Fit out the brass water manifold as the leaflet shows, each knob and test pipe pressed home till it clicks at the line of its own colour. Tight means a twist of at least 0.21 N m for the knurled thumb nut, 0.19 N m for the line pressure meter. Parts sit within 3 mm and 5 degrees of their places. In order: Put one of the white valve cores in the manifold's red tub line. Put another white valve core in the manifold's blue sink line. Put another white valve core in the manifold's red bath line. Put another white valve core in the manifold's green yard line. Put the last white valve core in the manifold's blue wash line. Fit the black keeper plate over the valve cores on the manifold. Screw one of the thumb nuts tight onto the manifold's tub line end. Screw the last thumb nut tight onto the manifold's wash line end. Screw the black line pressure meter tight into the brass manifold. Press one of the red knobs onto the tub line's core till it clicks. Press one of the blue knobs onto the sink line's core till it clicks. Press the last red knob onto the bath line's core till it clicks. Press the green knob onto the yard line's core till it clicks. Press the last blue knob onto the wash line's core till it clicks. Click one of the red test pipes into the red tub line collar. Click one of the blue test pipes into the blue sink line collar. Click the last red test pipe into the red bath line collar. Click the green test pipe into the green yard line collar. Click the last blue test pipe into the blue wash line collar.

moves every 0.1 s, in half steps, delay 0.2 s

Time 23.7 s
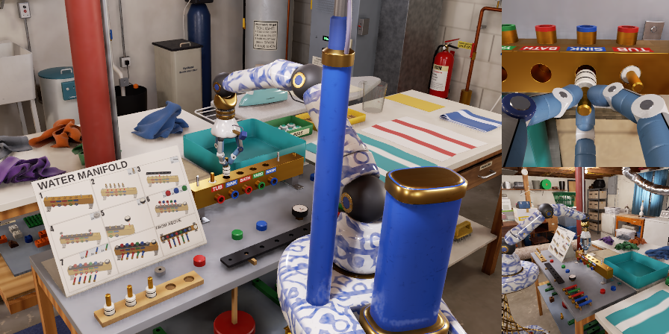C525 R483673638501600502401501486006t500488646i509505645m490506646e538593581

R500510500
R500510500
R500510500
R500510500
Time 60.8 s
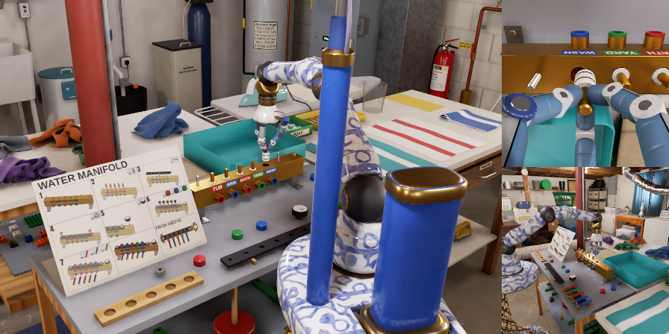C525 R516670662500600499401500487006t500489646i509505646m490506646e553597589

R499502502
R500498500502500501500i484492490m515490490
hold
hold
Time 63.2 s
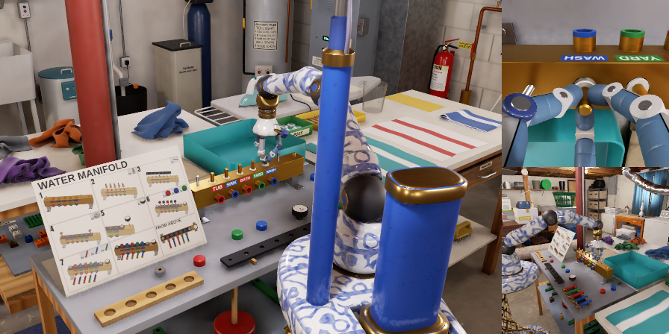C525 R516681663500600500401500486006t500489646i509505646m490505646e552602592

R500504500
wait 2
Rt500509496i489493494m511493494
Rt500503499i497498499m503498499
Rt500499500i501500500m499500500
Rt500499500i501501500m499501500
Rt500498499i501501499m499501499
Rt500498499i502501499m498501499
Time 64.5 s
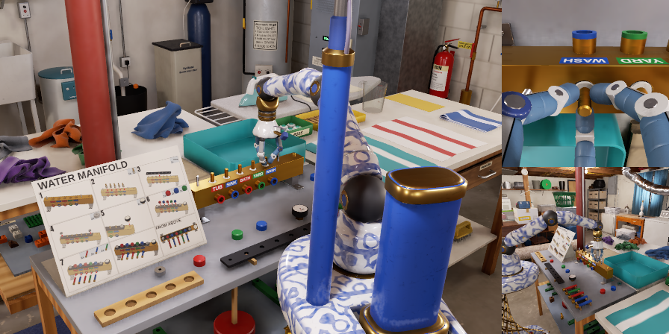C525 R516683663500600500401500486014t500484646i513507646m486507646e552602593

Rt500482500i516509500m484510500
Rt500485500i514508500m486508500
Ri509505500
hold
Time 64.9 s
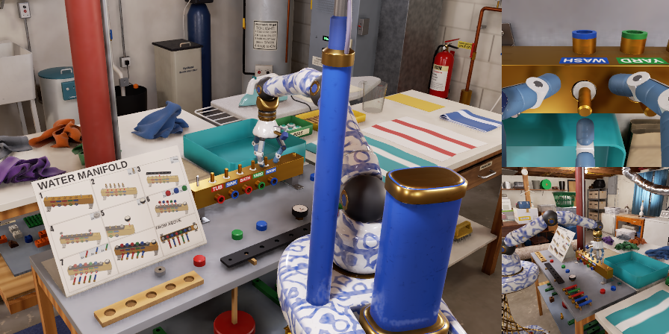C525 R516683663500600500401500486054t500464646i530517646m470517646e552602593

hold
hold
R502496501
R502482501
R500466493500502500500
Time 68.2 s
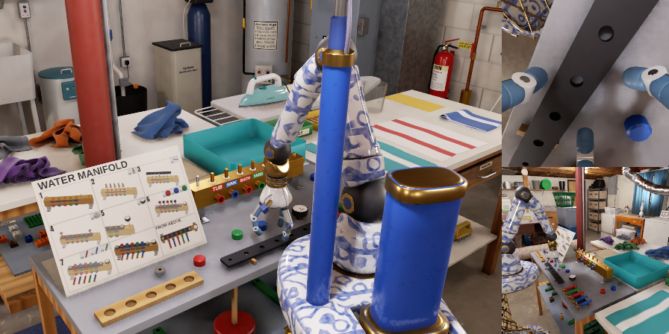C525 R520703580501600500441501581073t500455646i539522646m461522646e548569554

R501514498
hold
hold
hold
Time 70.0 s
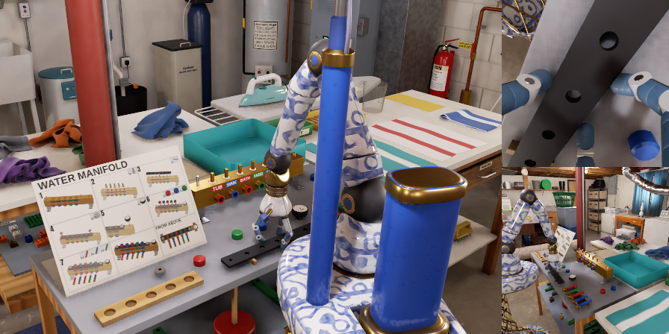C525 R520709580499600500440500580059t500459646i529517647m467519646e545572558

Rt500513497i486491494m515491495
Rt500514497i486490494m514492495
R500490500t500517496i487489494m510492496
R500474500i492488496m506492498
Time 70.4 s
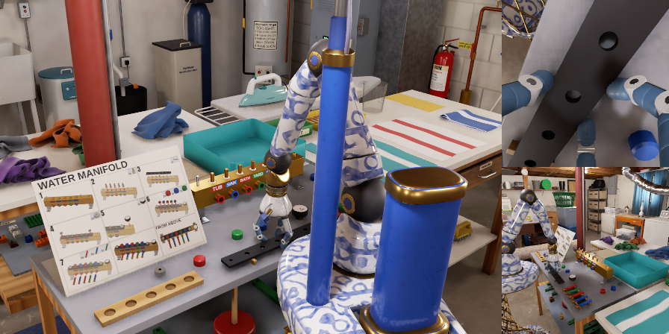C525 R520709580499600500440500580049t500460646i523516646m474516645e545572558

R496460514t500516496i494487496m503492498
R490452538m503491498
R479446565i495486496
R474442585
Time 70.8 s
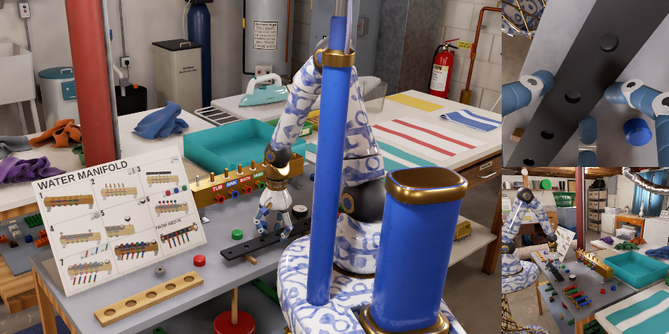C525 R519703582499600500440500580044t500461646i519516645m478515644e548570555

R469438599i496485496m503491498
R466436609
R466440609m501491499
R467444607
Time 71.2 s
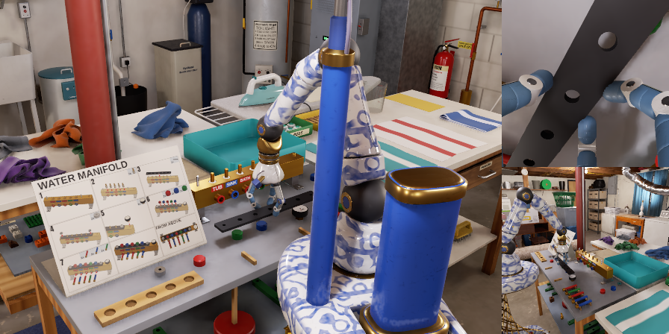C525 R514692598499600500440500580044t500460647i520515645m478515644e551570556

R468448598503498499500i496486496
R471452586i489491495m508494496e492530542
R476458575
R480466564
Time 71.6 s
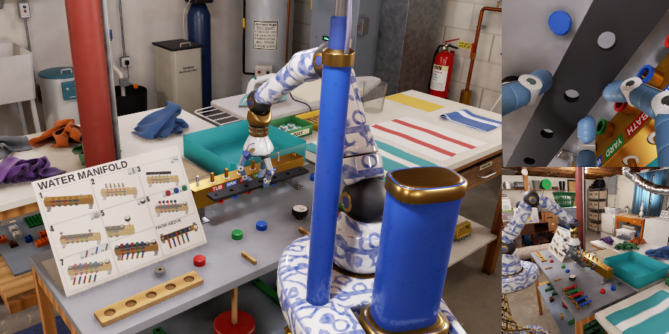C525 R507679622500600500439500580044t500460647i520514645m478514645e549575565

R482474550t500516496i492489495m506493497
R485484538
R491494525i494487495m504493498
R495498511500498500500
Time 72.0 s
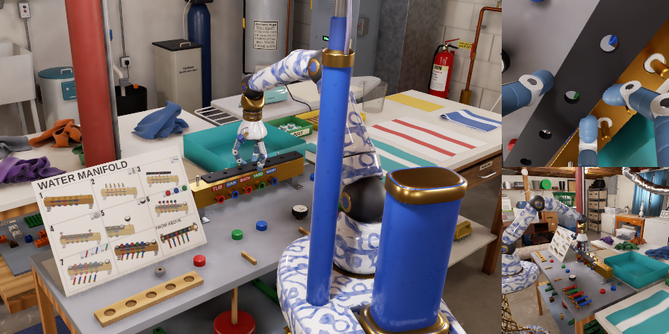C525 R503672635500600500440500580042t500461647i517516644m481515643e547581572

hold
R500498500
hold
R494500506i495486496m504492498
R484500518499500497500
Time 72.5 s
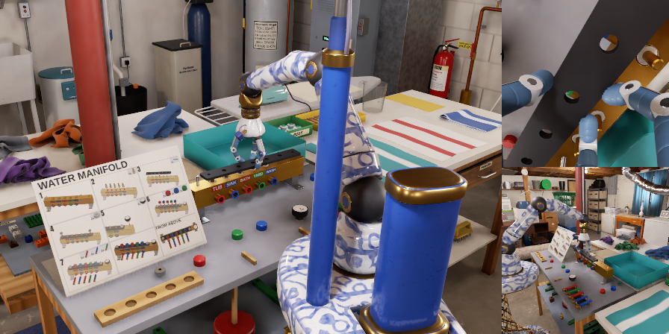C525 R502672637500600500439500579042t500460647i517515644m481515644e546583574

R473498530498498496500
R465498539496496495500
R464502541496496495500
R466506538496498495500
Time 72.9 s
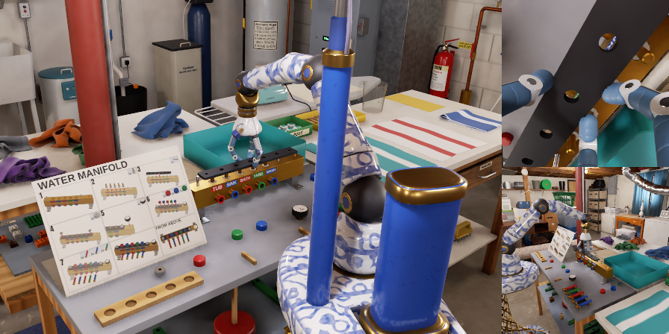C525 R500672640501600499439501579042t500460647i518515645m481514644e543587578

R475508527i494486495m502492498
R485512516
R493510507
R498506503
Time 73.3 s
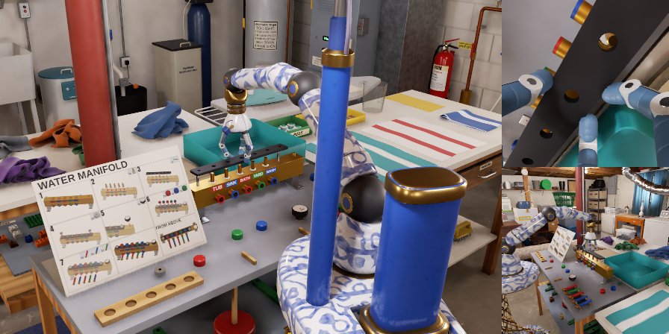C525 R492673648505600496437506578042t500460647i518515645m481514644e536599585

hold
Ri495485495m501492498
hold
R501500498
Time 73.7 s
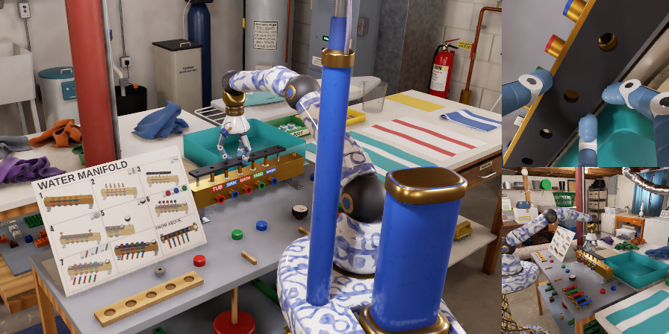C525 R491675649505600496437506578042t500460647i518515645m481514644e535601586

R499504497499498497500
R499508497
R498510499
R501510498
R503510499
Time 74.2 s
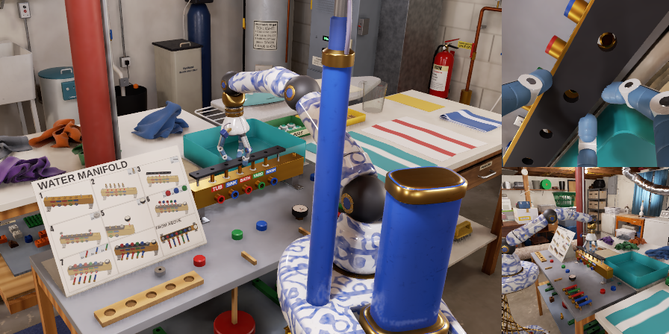C525 R491676649506600496437507577042t500460647i518514645m481514644e534602586

R500498500i496485496m500493499
hold
hold
hold
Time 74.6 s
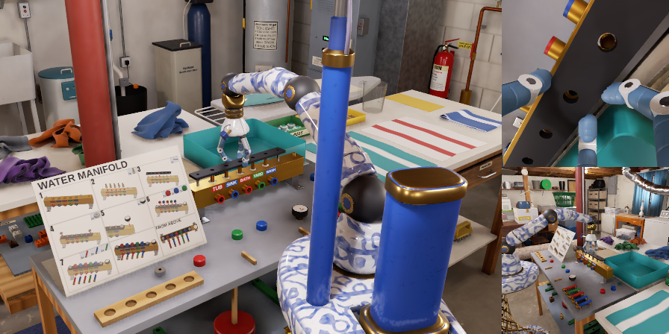C525 R491677649506600496437507577042t500459647i518514644m481514644e534602586

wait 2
R502500501
R502504501m499492499
R503506499499500502500
R503510499
R500498500500500500500
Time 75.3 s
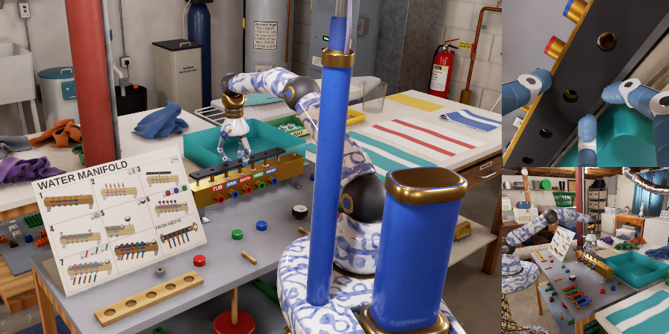C525 R491677649506600496437507577042t500459647i518514645m480514644e534602586

R500498500
hold
hold
hold
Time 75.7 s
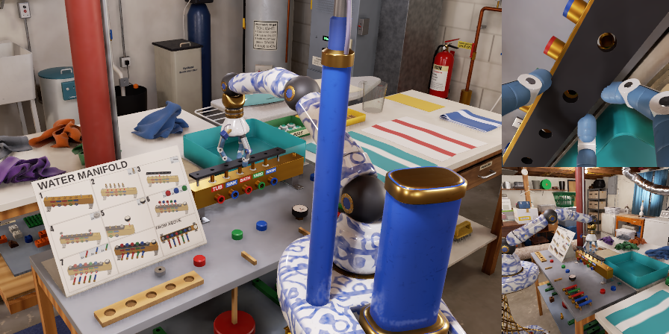C525 R491677649505600496437507577042t500459647i518514645m480513644e534602586

hold
R502484501i497486496
R502474501
R501478498
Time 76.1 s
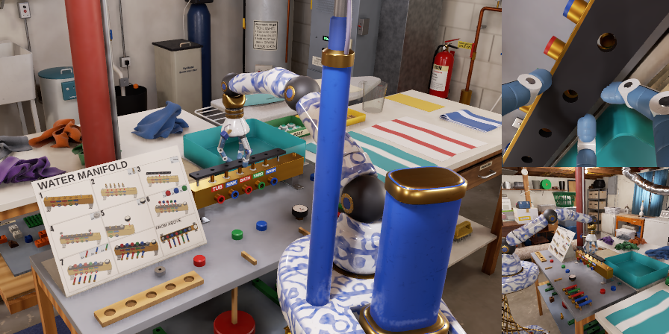C525 R491677649505600496437507577042t500459647i518514645m480513644e535602586

hold
R500498500
hold
hold
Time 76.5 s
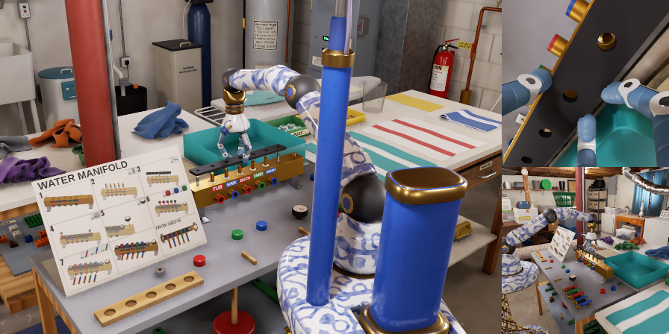C525 R491673649505600496437506577042t500459647i518514645m480513644e535601585

R500502500t500518495m499491498
R501508503500502500500
R500510504
R501510503
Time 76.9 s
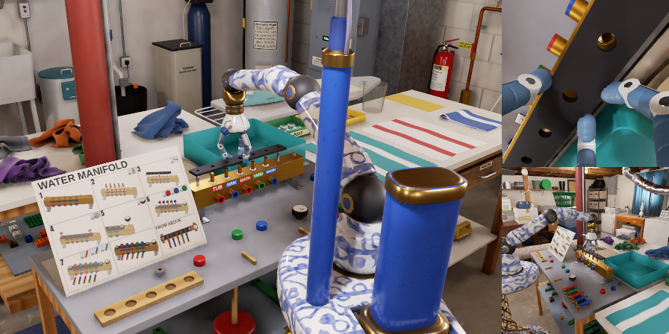C525 R491674649505600496437507577042t500459647i518514645m480513644e535601586

R500510500
R501510498
R500510500
R502510501
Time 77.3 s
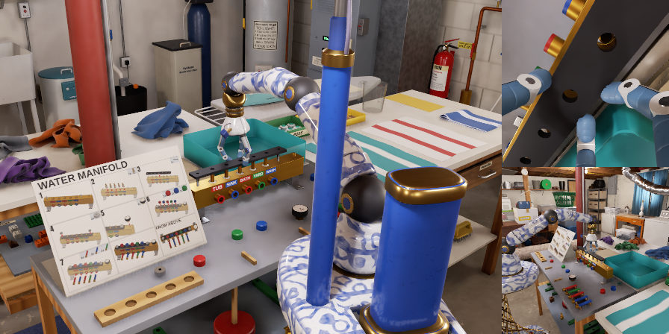C525 R491676650505600496437507578042t500459647i518514645m480513644e534602586

R502510501
R503510499
R501510498
R500510500
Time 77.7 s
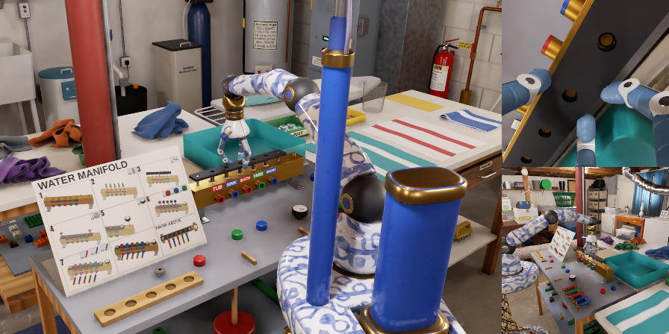C525 R491679650505600496437507578042t500459647i518513645m480513644e534603587

R500510500
R502510501
R503510499
R501510498
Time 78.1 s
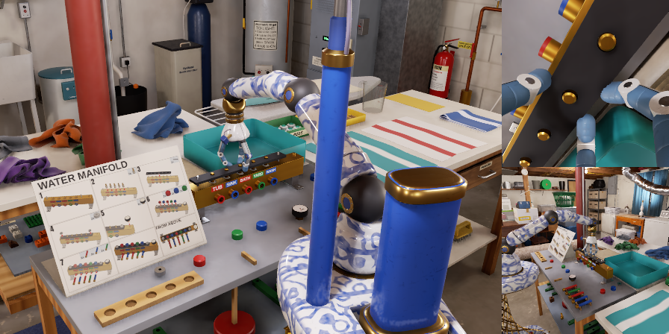C525 R491681650505600496437507578042t500459647i518513645m480513644e534603587

R500510500m499492499
R500510500
R502510501
R503510499
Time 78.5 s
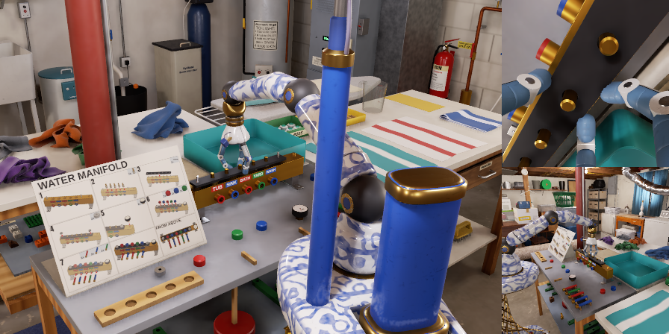C525 R491684650505600496437507578042t500459647i518513644m480513644e534604587

R500498500
Ri498487497
R500498500
hold
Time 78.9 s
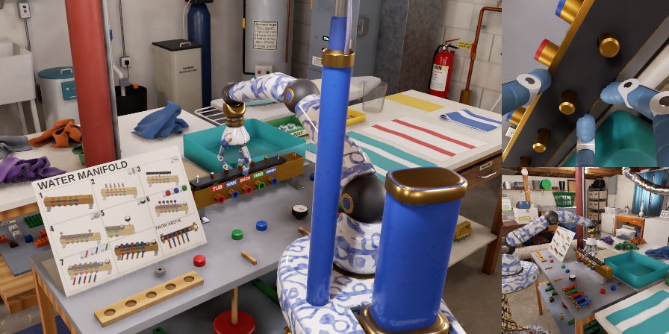C525 R491684650505600496437506578042t500459647i518513644m479513644e534604587

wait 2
Rt500513497i498492498m500496499
Rt500504500i500497500m500498500
Rt500499500i501500500m499500500
Rt500499500i501500500m498500500
Rt500499500i502501500m497501500
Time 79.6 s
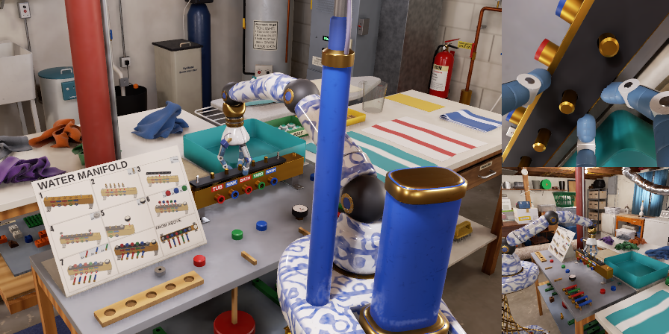C525 R491684650505600496437506578043t500458647i518514644m480513644e534604587

Rt500499500i503501500m497501500
Rt500494500i510504501m492505501
Rt500492499i517508502m486508502
Rt500495499i517507502m487507502
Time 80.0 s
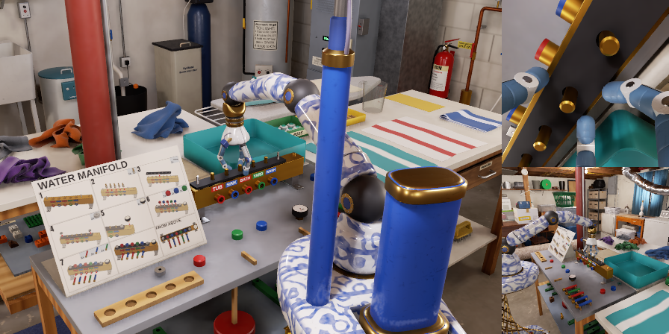C525 R491684650505600496437506578048t500456647i520515644m477514644e534604587

Rt500500499i516507501m491505501
R500498500t500504500m495502501
R502482501t500505500i503501500
R501464498t500504500i499499500
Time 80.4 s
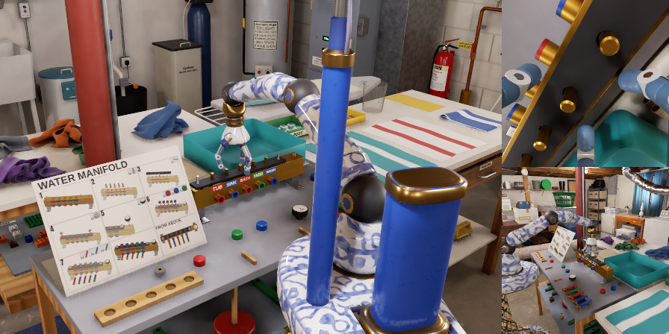C525 R491684650505600496437507578074t500449646i537522646m464521646e534604587

R499452487
R493446470
R486454436
R480466406
